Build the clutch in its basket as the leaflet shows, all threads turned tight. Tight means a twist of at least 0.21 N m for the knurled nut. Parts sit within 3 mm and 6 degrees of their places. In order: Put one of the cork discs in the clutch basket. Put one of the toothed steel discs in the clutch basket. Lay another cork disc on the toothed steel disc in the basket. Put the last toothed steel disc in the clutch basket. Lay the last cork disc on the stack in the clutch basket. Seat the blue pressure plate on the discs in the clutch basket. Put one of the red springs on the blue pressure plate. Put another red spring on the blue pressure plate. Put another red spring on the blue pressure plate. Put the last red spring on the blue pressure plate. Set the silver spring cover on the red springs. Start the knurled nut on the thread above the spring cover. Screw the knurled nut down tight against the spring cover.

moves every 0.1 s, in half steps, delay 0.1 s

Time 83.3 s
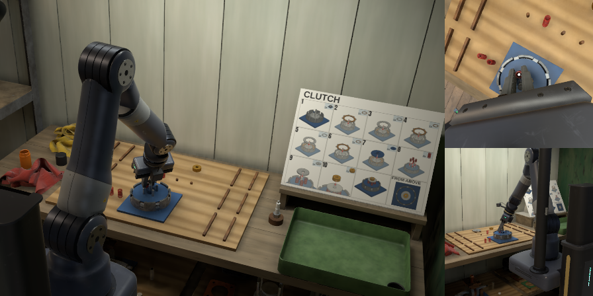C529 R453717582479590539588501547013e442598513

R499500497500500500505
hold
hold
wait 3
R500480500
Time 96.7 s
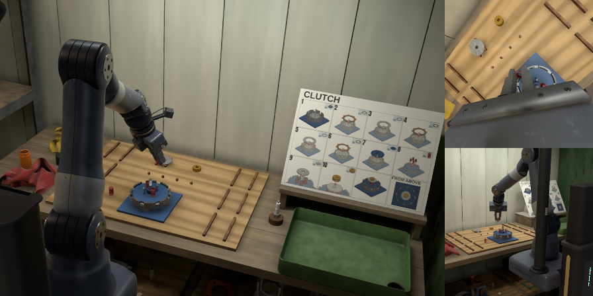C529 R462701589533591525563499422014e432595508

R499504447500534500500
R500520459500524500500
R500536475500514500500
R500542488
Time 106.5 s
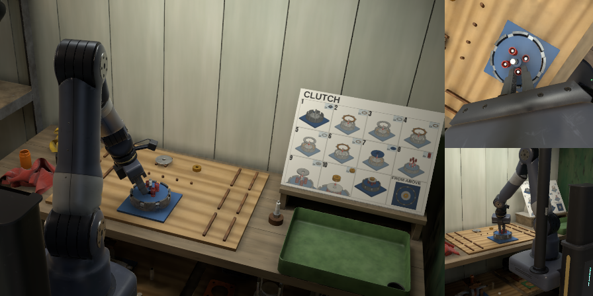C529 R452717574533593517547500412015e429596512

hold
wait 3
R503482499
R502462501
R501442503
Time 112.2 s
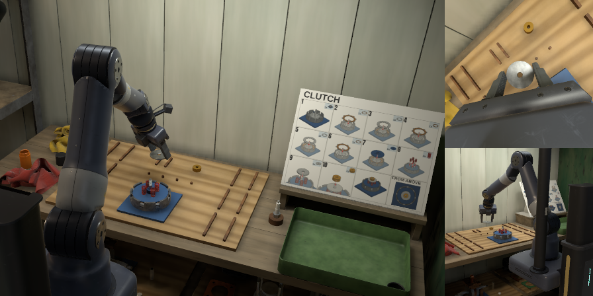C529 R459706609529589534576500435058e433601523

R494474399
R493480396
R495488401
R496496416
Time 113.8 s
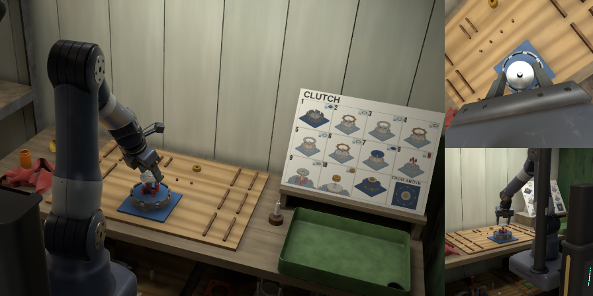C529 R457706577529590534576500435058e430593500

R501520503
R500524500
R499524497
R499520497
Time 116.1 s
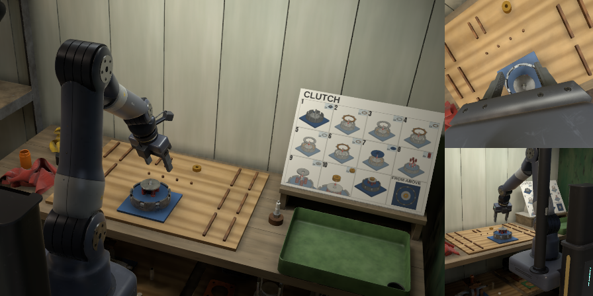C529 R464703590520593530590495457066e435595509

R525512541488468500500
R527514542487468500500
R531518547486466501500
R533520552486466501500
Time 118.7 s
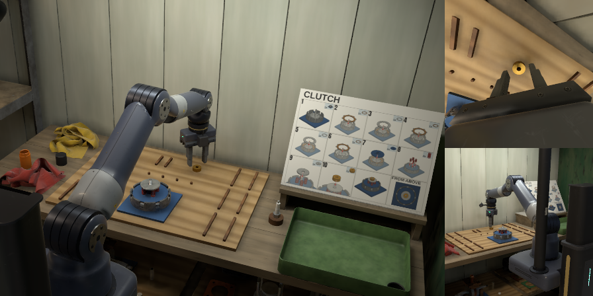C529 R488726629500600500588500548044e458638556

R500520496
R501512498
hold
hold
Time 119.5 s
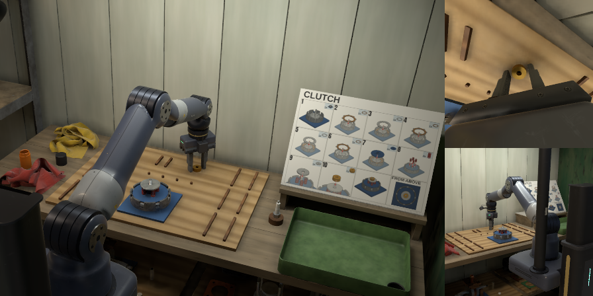C529 R488730629500600500588500548030e458639556

hold
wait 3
R501480498
R499460497
R493440487
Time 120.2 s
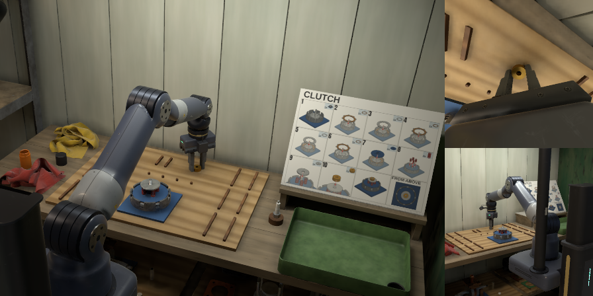C529 R488727629500600500588500548029e458638555

R486434476500498500500
R476444460500486500500
R466462445499474502500
R455468428499468502500
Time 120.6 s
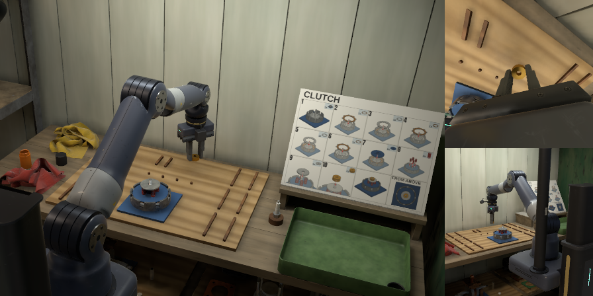C529 R485715623500600500584500554029e454625548

R448468415498466499500
R444466410498466499500
R444466410500466500500
R446468411500466500500
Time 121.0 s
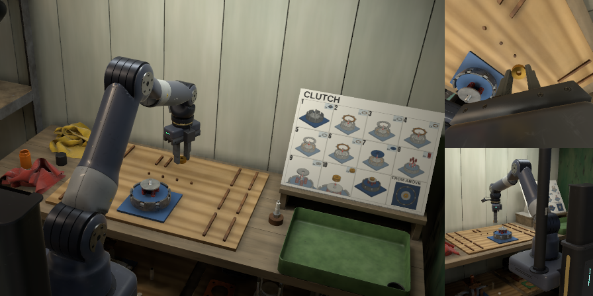C529 R473709605500600500568500574029e446609532

R448470412499468502500
R452476421497470501500
R455482428498472499500
R458492434500474500500
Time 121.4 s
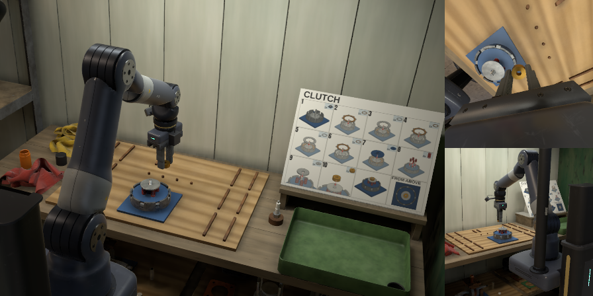C529 R463703587500600500548500588029e439599517

R465502440500476500500
R478512461
R491520484499496502500
R497516494
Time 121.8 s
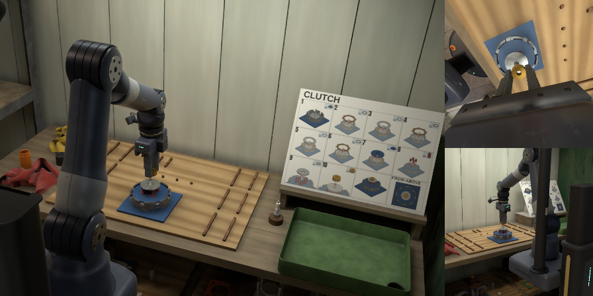C529 R456705576500600500536500593029e436596511

R499504497500500500500
R501498498
hold
hold
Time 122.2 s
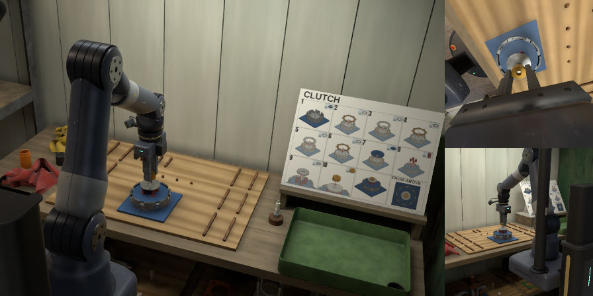C529 R456706576500600500536500593029e436596511

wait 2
R500504500
R498510499
R498514499
R500514500
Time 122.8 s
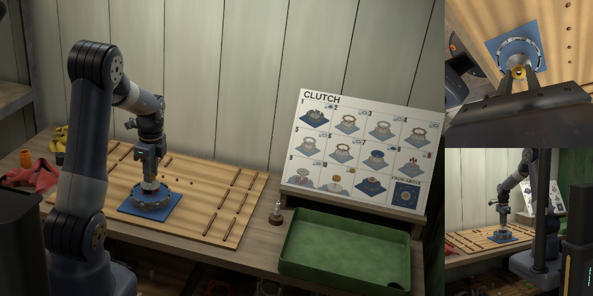C529 R456708576500600500536500593029e437597513

R500514500
R501512498
R501506498
R501502498
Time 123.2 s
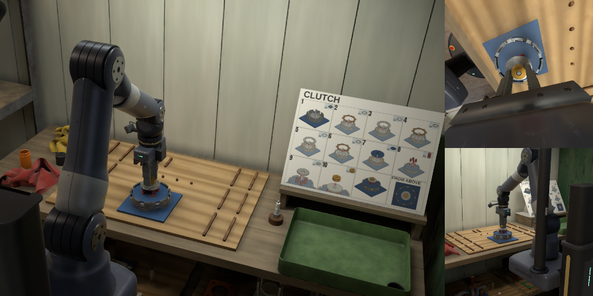C529 R456710576500600500536500593029e437597514

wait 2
R501502498500544500500
R501502498502588501500
R501502498502606501500
R501502498502610501500
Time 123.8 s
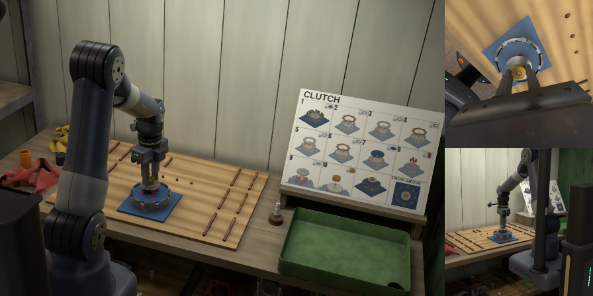C529 R456710576500600500571500571029e437597514

R501502498500608500500
R501502498501608503500
R501502498502608501500
R501500498502610501500
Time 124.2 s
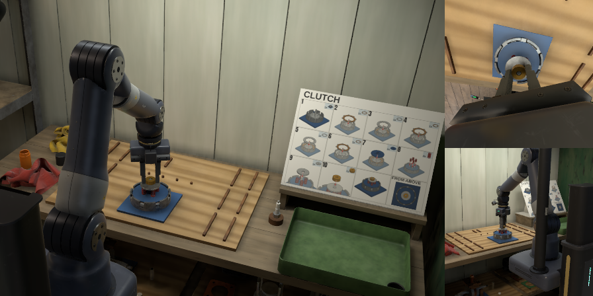C529 R456710576500600500600500498029e437597514

R501500498501606503500
R501500498501608503500
R501500498501608503500
R501500498502608501500
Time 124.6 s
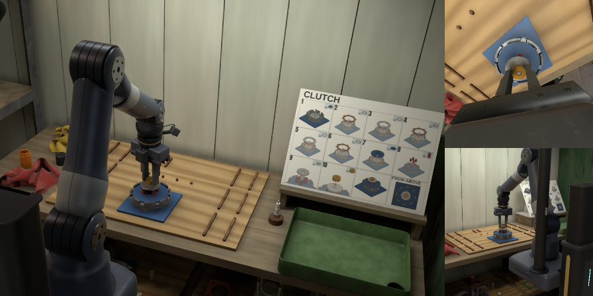C529 R456710576500600500569500427029e437597514

R501500498502608501500
R501500498502608501500
R501500498502606501500
R501500498502606501500
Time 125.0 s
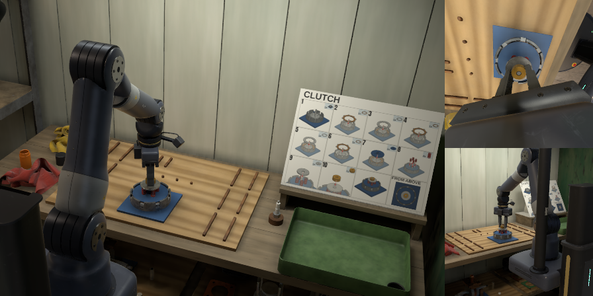C529 R456710576501600500495500400029e437597514

R501500498502608501500
R501500498502608501500
R501500498502608501500
R501500498502608501500
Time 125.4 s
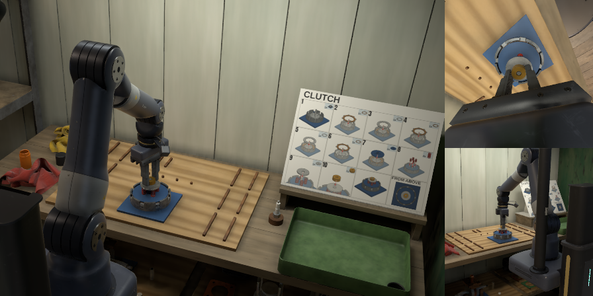C529 R456711576500600500419500442029e437598514

R501500498502608501500
R501500498502598501510
R501500498500564500506
R501500498500524500500
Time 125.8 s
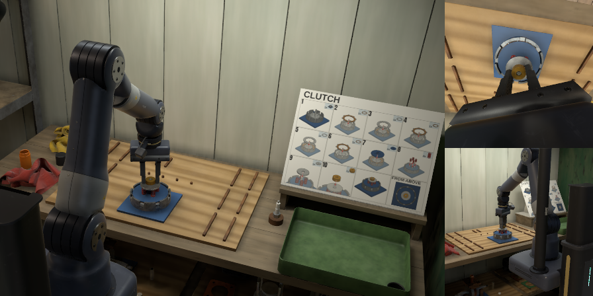C529 R456711576500600500400500502033e437597514

hold
hold
hold
R500498500500456500500
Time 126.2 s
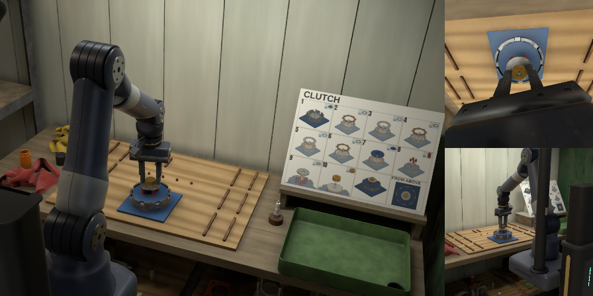C529 R456711576500600500400500506035e437597514

R500498500500410500500
R501500498500392500500
R501500498498390499500
R501500498499390497500
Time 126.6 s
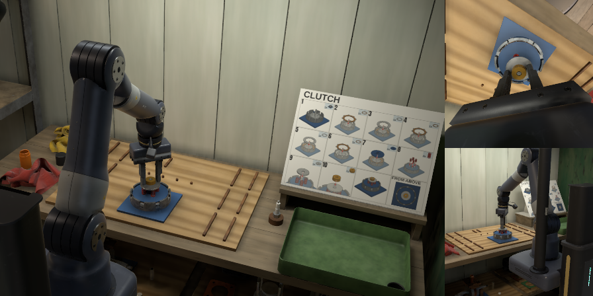C529 R456711576500600500421500439035e437598514

R500498500501390498500
R501498498500392500500
R501500498498392499500
R501500498498394499500
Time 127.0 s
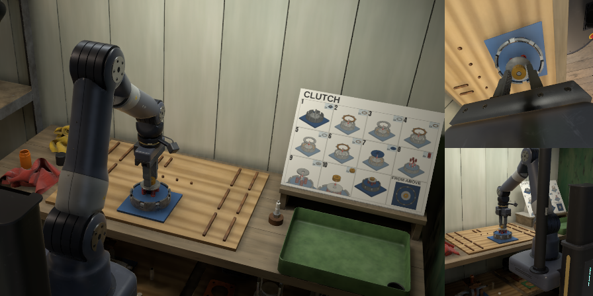C529 R456711576500600500490500400035e437597514

R500498500500390500500
R500498500500392500500
R501500498498390499500
R499500497499390497500
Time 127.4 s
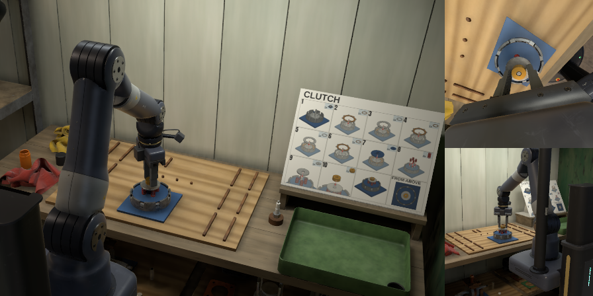C529 R456711576500600500566500425035e437598514

R498500499500392500500
R501498498500392500500
R503498499498392499500
R501498498499392497500
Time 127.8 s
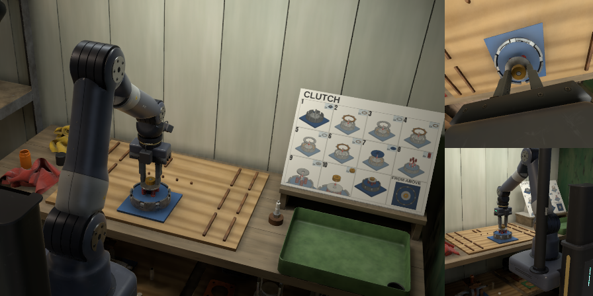C529 R456710576500600500600500496035e437597514

R500500500501392498500
R501500498500392500500
R501500498498392499500
R500500500498392499500
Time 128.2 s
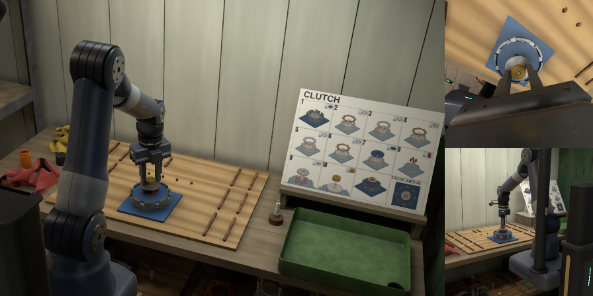C529 R456711576500600500572500570035e437597514

R498498499500392500500
R499498497500390500500
R501500498501392498500
R501500498499390497500
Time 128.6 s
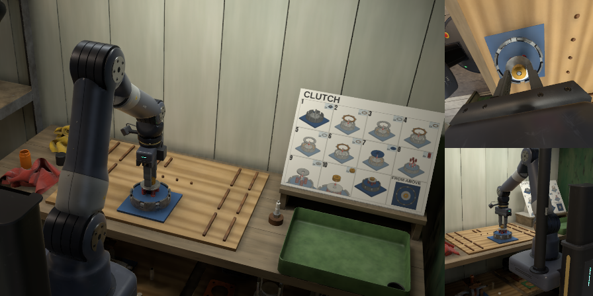C529 R456711576500600500489500599035e437597514

R501500498499392497500
R500498500500390500500
R500500500500394500500
R500502500500422500500
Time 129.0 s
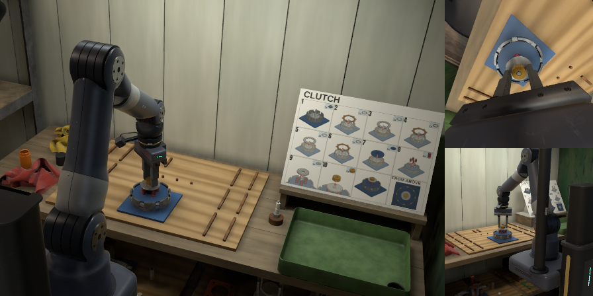C529 R456711576500600500422500563035e437597514

R500504500500452500500
R502504501500476500500
hold
hold
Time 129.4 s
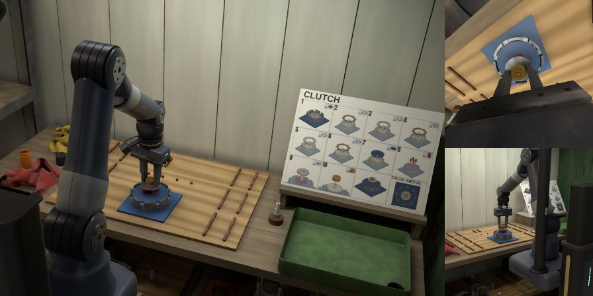C529 R456712577500600500413500550035e437598515

R501498498500500500488
hold
hold
hold
hold
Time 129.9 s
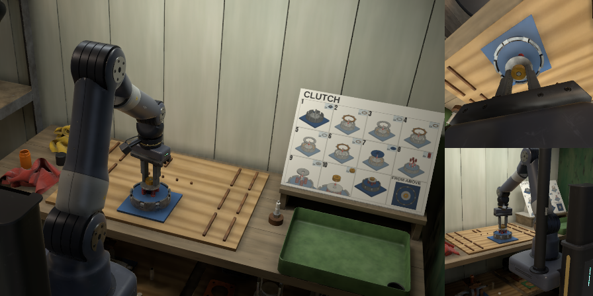C529 R456711577500600500413500550029e437598515

hold
R501500498500546500500
R501500498500592500500
R499500497502610501500
R499500497502610501500
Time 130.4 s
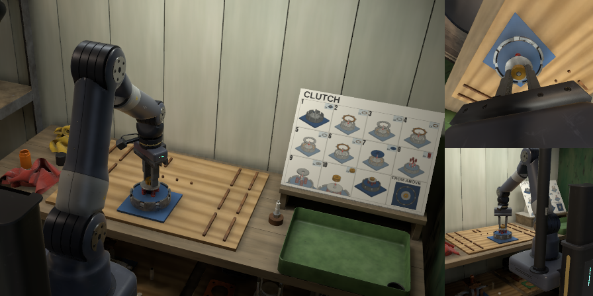C529 R456712576500600500452500588029e437598515

R498498499502610501500
R498498499502612501500
R500498500501612503500
R500498500504612502500
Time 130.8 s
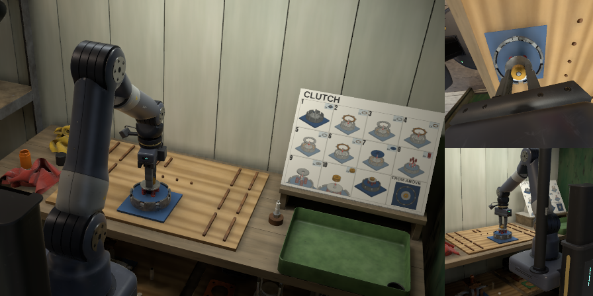C529 R456712576500600499532501595029e437598515

R499498502504612502500
R499498502502610501500
R499498502502614501500
R501498503502614501500
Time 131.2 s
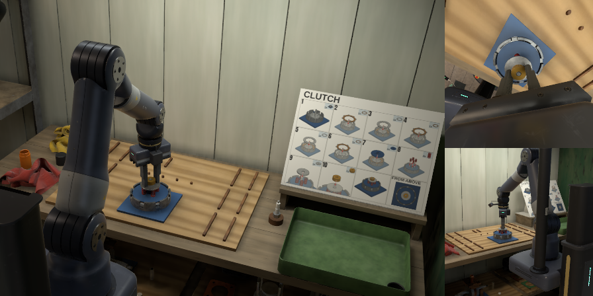C529 R456712576500600499592500540029e437598515

R501498503502610501500
R501498503502610501500
R501498503504612500500
R501498503504612500500
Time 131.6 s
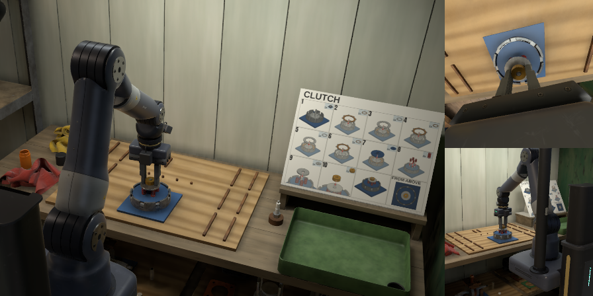C529 R456712576500600500587500450029e437598515

R503498504502610501500
R504498502502612501500
R504498502502612501500
R504498502502612501500
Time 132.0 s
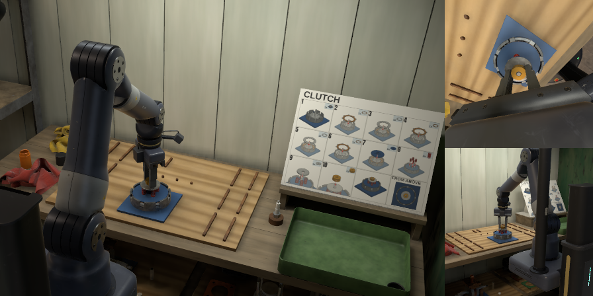C529 R456712576500600499531499405029e437598515

R504498502503612499500
R504498500503610499500
R504498500503612499500
R503498499503612499500
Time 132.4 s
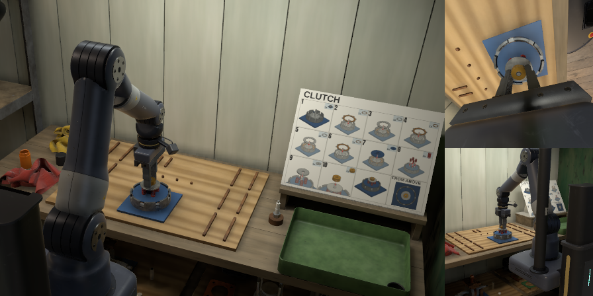C529 R456712576500600499451499413029e437598515

R503498499503612499500
R503498499502612501500
R503496499502612501500
R503496499503604499510
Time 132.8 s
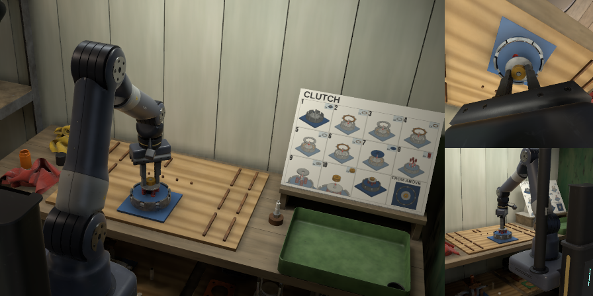C529 R456712577500600500402500478029e437598515

R501496498500564500506
R499498497500522500500
R501500498
hold
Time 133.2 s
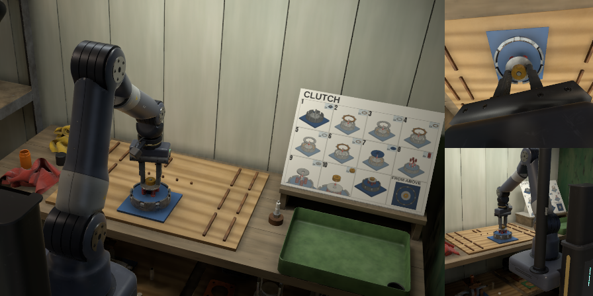C529 R456711576500600500400500507035e437598515

hold
hold
R501500498500454500500
R500500500500408500500
R500500500500392500500
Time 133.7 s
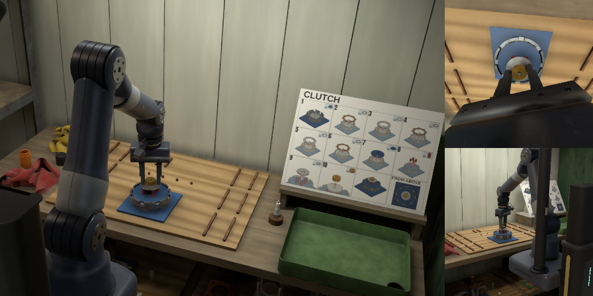C529 R456712577500600500407500464035e437598515

R501498498498390499500
R501498498499390497500
R500500500500388500500
R499500497500388500500
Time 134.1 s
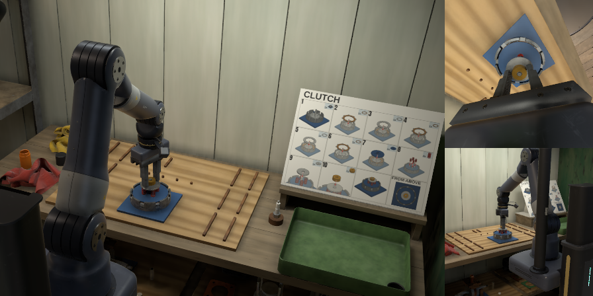C529 R456712577500600500464500407035e437598515

R501498498498388499500
R501498498499390497500
R500500500500388500500
R501500498500388500500
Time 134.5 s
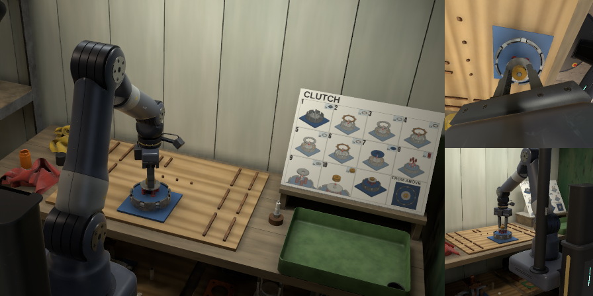C529 R456712576500600500536500407035e437598515

R501498498498390499500
R501498498498388499500
R500500500500388500500
R500500500500390500500
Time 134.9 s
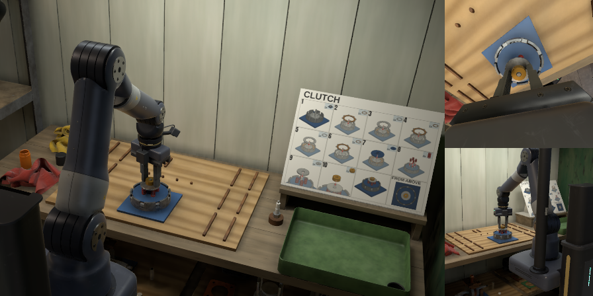C529 R456712576500600500593500463035e437598515

R499500497499390497500
R501498498499388497500
R501498498500388500500
R500498500500388500500
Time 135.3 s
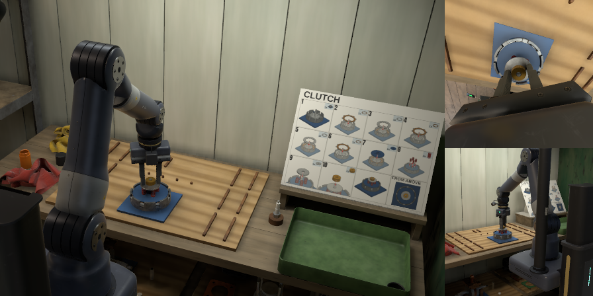C529 R456711576500600500590500544035e437598515

R500500500498390499500
R501500498499390497500
R501500498501388498500
R499498497500388500500
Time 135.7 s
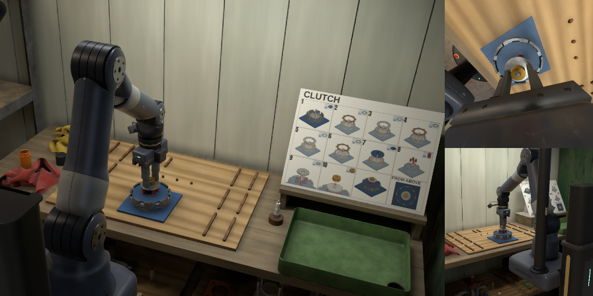C529 R456712576500600500529500596035e437598515

R501498498498388499500
R500500500498388499500
R500500500500388500500
R501498498500388500500
